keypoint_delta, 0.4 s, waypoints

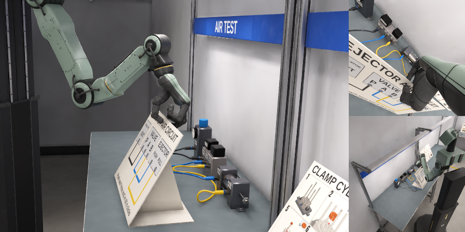R -24 324 1346, -35 89 -30, 92 39 10, 5, tips 22 38 129, 24 73 131, 8 52 87, -13 48 78. Base. Camera 565, 1 21 98, 100 -3 0

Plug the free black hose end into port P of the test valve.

R504480500503503501524507503t500493500i499508500m499500503r500500501 B500500500
